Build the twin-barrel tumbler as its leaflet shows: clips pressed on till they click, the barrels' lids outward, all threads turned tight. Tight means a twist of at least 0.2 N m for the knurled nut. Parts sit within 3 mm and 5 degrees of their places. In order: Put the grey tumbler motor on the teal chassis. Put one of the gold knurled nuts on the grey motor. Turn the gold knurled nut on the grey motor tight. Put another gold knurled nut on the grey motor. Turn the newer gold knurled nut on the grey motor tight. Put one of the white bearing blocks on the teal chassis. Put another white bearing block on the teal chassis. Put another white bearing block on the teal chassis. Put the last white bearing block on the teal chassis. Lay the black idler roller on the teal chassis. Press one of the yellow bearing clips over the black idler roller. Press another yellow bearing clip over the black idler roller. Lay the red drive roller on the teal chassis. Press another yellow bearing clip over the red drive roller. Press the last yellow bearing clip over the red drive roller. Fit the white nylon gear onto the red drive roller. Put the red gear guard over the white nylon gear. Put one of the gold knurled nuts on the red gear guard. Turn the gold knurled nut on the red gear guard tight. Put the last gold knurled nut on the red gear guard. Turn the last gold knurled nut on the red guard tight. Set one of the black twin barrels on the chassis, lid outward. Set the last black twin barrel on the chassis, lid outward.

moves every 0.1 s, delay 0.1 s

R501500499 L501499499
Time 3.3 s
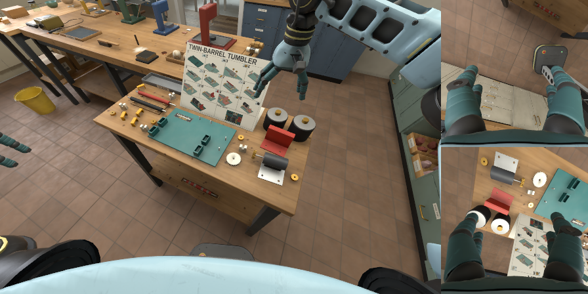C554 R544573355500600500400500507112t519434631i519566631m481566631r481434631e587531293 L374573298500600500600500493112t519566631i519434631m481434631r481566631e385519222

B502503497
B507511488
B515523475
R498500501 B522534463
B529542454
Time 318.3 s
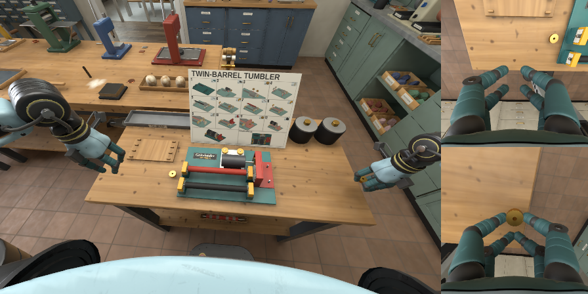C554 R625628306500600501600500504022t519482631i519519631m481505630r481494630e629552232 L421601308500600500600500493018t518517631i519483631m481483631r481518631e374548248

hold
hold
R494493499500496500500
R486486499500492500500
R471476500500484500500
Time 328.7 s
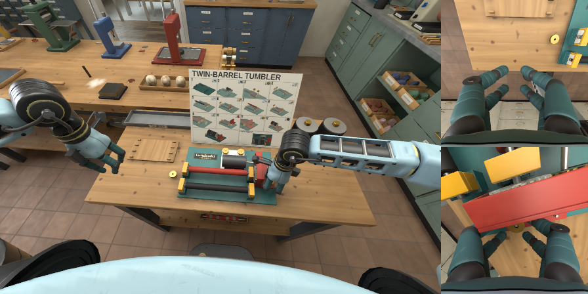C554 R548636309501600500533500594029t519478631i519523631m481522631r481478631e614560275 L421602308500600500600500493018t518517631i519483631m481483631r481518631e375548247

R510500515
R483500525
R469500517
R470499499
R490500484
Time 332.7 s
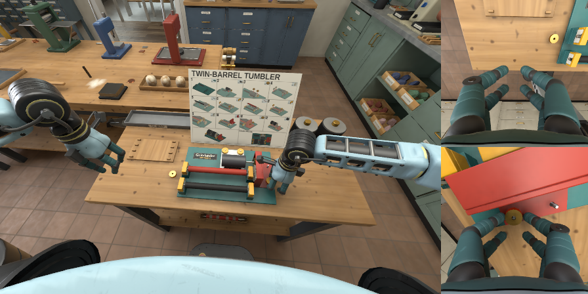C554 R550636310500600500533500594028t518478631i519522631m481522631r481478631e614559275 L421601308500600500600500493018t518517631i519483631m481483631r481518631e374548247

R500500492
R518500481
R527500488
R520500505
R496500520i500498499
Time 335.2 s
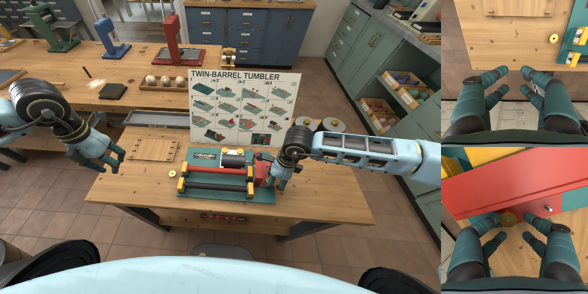C554 R548637313500600500533500594033t518473632i519522631m481522631r481478631e612559278 L421601308500600500600500493018t518517631i519483631m481483631r481518631e374548248

R526500475t500502499
R532499489t500500499
R523500507t500499500
R497500521
R474500524e477501530
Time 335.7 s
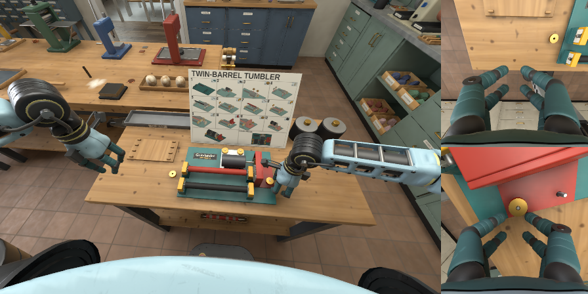C554 R554637308500600501533500594029t519478631i519523631m481522631r481478631e617559271 L421601308500600500600500493018t518517631i519483631m481483631r481518631e374548248

R468500508
R478499492
R504500478t500506499
R526499475t500502500
R532499489
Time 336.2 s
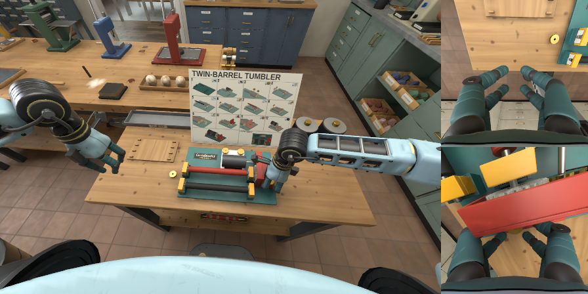C554 R547637310501600500533500594029t519478631i519522631m481522631r481478631e613559277 L421602308500600500600500493018t518517631i519483631m481483631r481518631e375548247

R523500507
R497500521
R474500524
R468500508
R477499492
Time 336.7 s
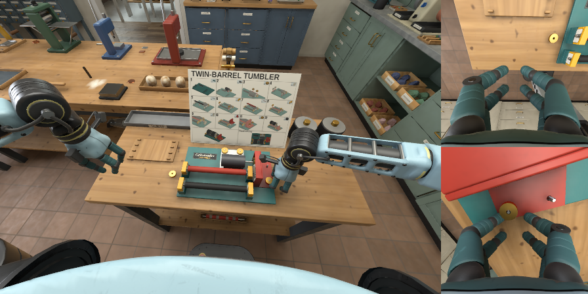C554 R551637312500600499533500594032t518474632i519522631m481522631r481478631e613559275 L421601308500600500600500493018t518517631i519483631m481483631r481518631e373548248

R504500478t501506498
R527499475t500501499
R532499489
R523500507
R496500521e489497516
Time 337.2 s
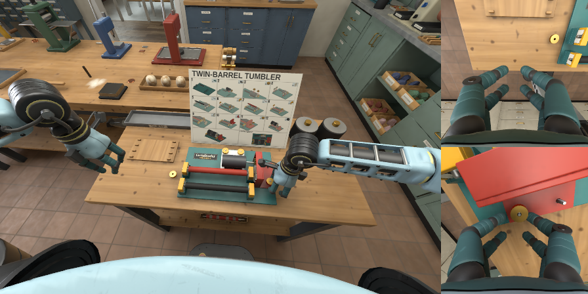C554 R553637307500600501533499594030t519478631i519525631m481522631r481478631e617559271 L421602308500600500600500493018t518517631i519483631m481483631r481518631e374548247

R474500524
R468499508
R478499491
R504500477t501506499
R527500475t500502500
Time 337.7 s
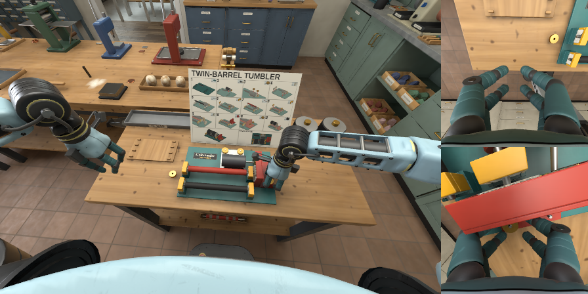C554 R547637312501600500533500594030t518477631i519522631m481522631r481478631e612558278 L421602308500600500600500493018t518517631i519483631m481483631r481518631e374548247

R532499490
R523500507t500499500
R496500521
R474500524
R468500508
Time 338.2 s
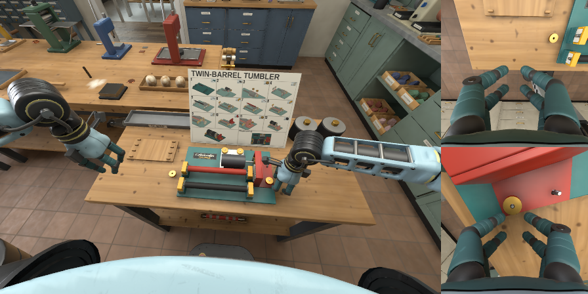C554 R554637311500600500533500594029t519478631i519523631m481522631r481478631e615558273 L421601308500600500600500493018t518517631i519483631m481483631r481518631e373548248

R478499491t500505500
R504500477t500506500
R527499475t500502500
R532499490
R523500508t500499500
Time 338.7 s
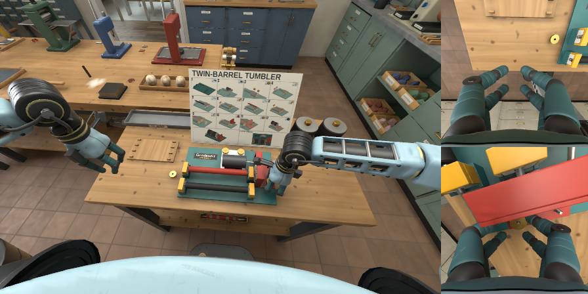C554 R550636308500600501533499594031t518479631i519526632m481522631r481478631e615559274 L421602308500600500600500493018t518517631i519483631m481483631r481518631e375548247

R496500522e490497515
R474500524
R468500508
R478499491t501505499
R504500477t501507499
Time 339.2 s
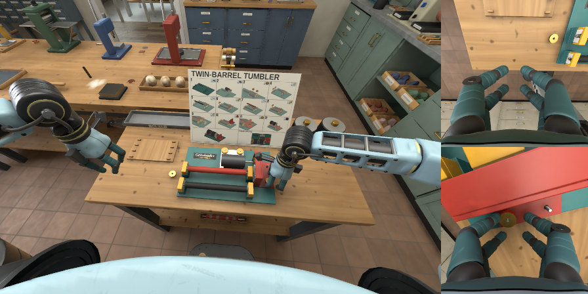C554 R548637314500600500533500594033t518473632i519522631m481522631r481478631e612559278 L421602308500600500600500493018t518517631i519483631m481483631r481518631e374548248

R527499474t500502499
R532499489
R523500507t500499500
R496500522
R475500525
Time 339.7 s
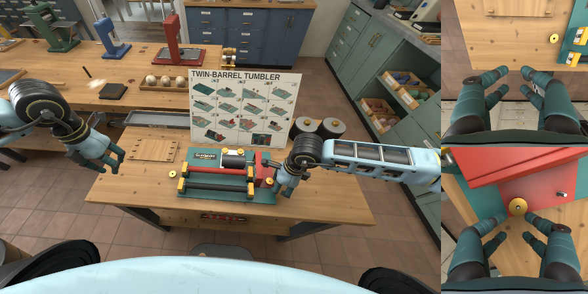C554 R554637308500600501533499594029t518478631i519523631m481522631r481478631e617558271 L421601308500600500600500493018t518517631i519483631m481483631r481518631e374548248

R472500511
R482499498
R499500490t501507499
R511499488
R512499491t500501500
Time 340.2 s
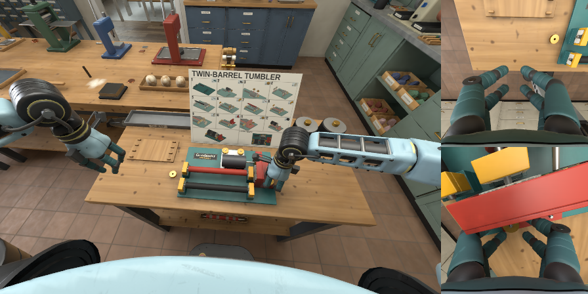C554 R548637312501600500533500594029t519477631i519522631m481522631r481478631e613559277 L421602308500600500600500493018t518517631i519483631m481483631r481518631e375548247

hold
hold
hold
R500500500
hold
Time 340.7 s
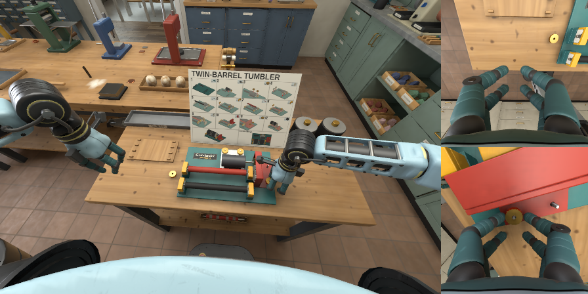C554 R550637310500600500533500594028t519478631i519522631m481522631r481478631e614559275 L421602308500600500600500493018t518517631i519483631m481483631r481518631e374548247

R501500500500496500500t500499500m500501500
R501500501500489500500
R501500503500478500500t500498500i500501500r500499500e499495503
R501500505500466500500t500499500m500501500
R501500505500462500500r500498500
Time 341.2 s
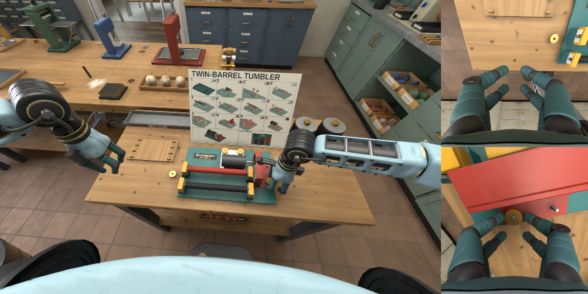C554 R550637311500600500523500597029t519477631i519522631m481522631r481478631e614558275 L421602308500600500600500493018t518517631i519483631m481483631r481518631e374548247

R501499504500466500500i500501500r500499500
R501500502500476500500
hold
R500500500
hold
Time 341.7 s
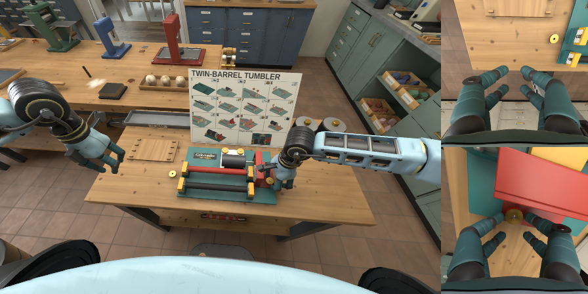C554 R551637313500600500480500598031t519476631i519523631m481523631r481477631e613557276 L421601308500600500600500493018t518517631i519483631m481483631r481518631e374548247

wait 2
Rt500501500i500499500m500499500r500502500
R499499499t500506498i500492498m500492498r500509497
Rt500505500i500496500m500496500r500505500
Rt500506499i500493499m500494499r500505499
R500500499t500514495i500480492m500481492r500519492
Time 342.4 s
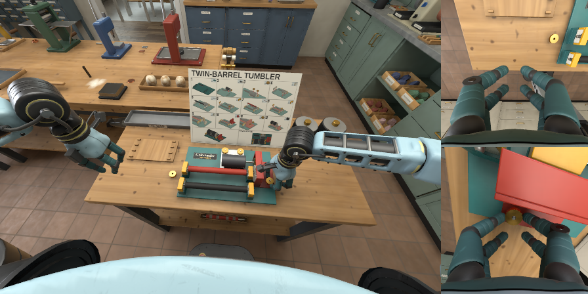C554 R550637313500600500479500598024t519480630i519519630m481519630r481482630e613557277 L421601308500600500600500493018t518517631i519483631m481483631r481518631e374548247

Rt500524488i500465480m500466480r500534480
Rt500529484i500460473m500464475r500537474
Rm500474481r500526480
R500499498500505500500t500530484i500459471m500472480r500528479
R500499498500510500500
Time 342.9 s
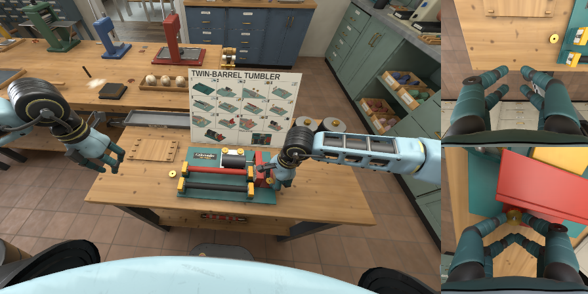C554 R550637313500600500479500598018t519483630i519517630m481505625r481495625e613557277 L421601308500600500600500493018t518517631i519483631m481483631r481518631e374548247

R500499497500516500500
R500499496500520501500
R500499496500522501500
R500499496500523500500
R500499496500521500500
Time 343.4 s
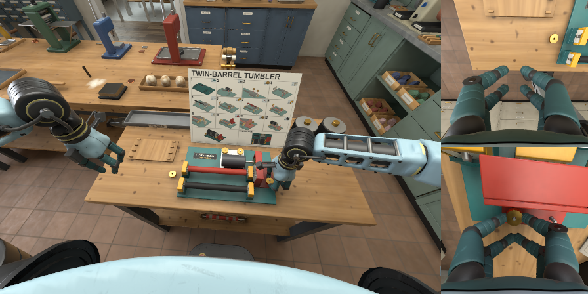C554 R550637312500600500501500600018t518483630i519517630m481505625r481495625e614558276 L421601308500600500600500493018t518517631i519483631m481483631r481518631e374548247

R500499496500518500500
R500499497500512500500
hold
hold
hold
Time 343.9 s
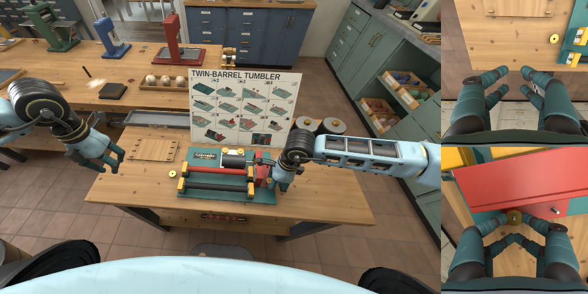C554 R550637311500600500523500597018t518483630i519517630m481505625r481495625e614558275 L421601308500600500600500493018t518517631i519483631m481483631r481518631e374548247

hold
R500499498500506500500
R500499498500512500500
R499499497500517500500
R499499496500520501500
R499499496501520501500e501498499
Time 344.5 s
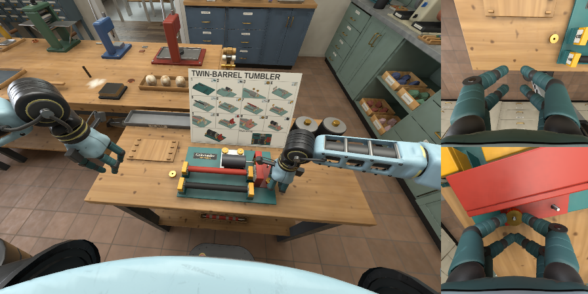C554 R550637310501600500532500595018t518483630i519517630m481505625r481495625e614559275 L421601308500600500600500493018t518517631i519483631m481483631r481518631e374548247

R499499497501518500500
R500499497500512500500
R500499498500507500500
hold
hold
